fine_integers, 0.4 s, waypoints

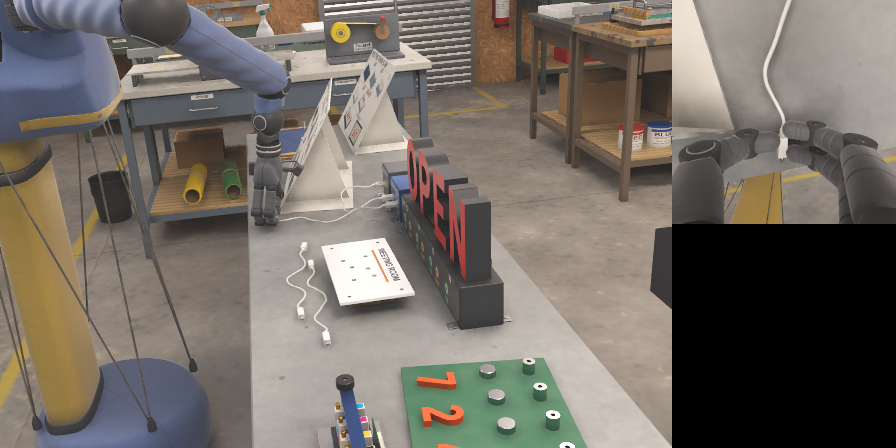R 559 -365 4, -8 3 -100, -32 -95 0, 4, tips 0 -16 158, 15 7 160, -15 14 160. Base. Camera 570 -2105 673, 8 93 -37, 99 -12 -8
55852,-36502,383,-30850,5134,1365,385,0,-1586,15775,1517,736,15964,-1517,1363,15978,0,0,0

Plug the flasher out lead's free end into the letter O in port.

59039,-40775,6214,-29329,10909,-1366,0,0,-228,14990,1517,-382,15300,-1517,191,15348,2,1,3
